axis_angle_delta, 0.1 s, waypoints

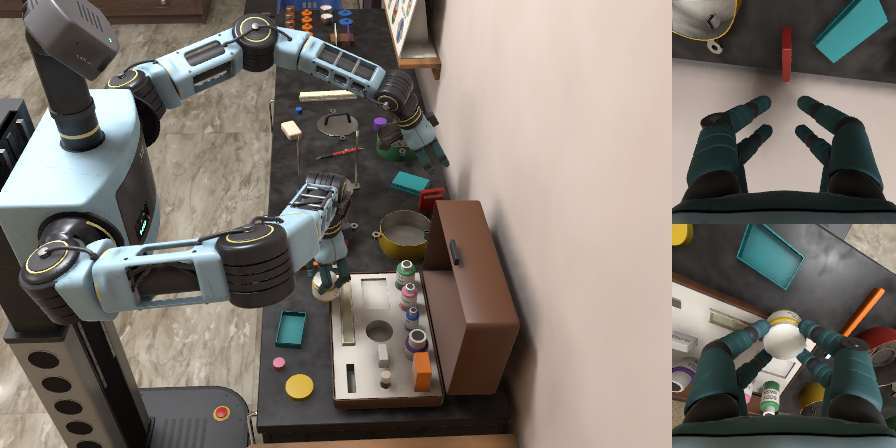R 436 5 103, 0 1 -100, -42 91 1, 27, tips 19 -21 130, 19 22 131, -19 22 131, -19 -21 130. L 698 318 152, 50 7 -86, -13 99 0, 26, tips 19 21 131, 19 -21 131, -19 -21 131, -19 21 131. Base. Camera 421 -831 1013, 3 74 -68, 100 -4 0

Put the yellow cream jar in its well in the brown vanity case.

right position: 2.7 -2.1 0.5; rotation: -0.01 -0.01 -1.00 7.2; gripper: 1.2; thumb: 0.0 1.4 -0.4; index: 0.0 -2.2 -0.9; middle: 0.0 -2.3 -0.9; ring: 0.0 2.1 -0.9
left position: 0.0 0.0 0.0; rotation: -0.09 0.05 -0.99 0.8; thumb: 0.0 0.0 -0.1; index: 0.0 0.0 0.0; middle: 0.0 0.0 0.0; ring: 0.0 0.0 0.0
base: 0.0 -0.1 0.0
